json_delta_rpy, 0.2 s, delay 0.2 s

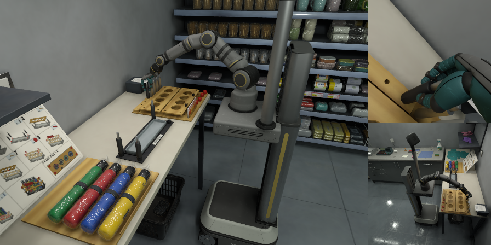R 647 -98 934, 0 0 -100, 100 -1 0, 15, tips 12 27 104, 20 53 105, 3 55 105. Base. Camera -8 1180 1524, 27 -82 -51, -95 -30 -2

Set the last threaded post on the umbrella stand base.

{"arm": {"position": {"x": -8.7, "y": 8.9, "z": 23.0}, "rotation": {"roll": 0.0, "pitch": 0.1, "yaw": 4.0}, "grip": 0.00}}
